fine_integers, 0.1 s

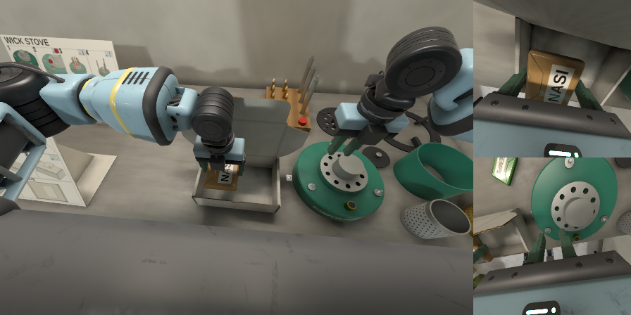R 438 -227 197, -2 0 -100, -1 -100 0, 28. L 404 63 115, 1 0 -100, -2 -100 0, 90. Base. Head 5 58. Camera 184 6 533, 53 4 -85, 8 -100 0
43820,-22749,19709,-31377,110,242,2777,40350,6291,11510,31374,-345,92,8983,0,0,0,842,10088

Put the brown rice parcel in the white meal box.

45342,-23041,19309,-31168,-1527,132,6777,40450,6297,8710,31390,-322,84,8483,4,-10,1,844,10087
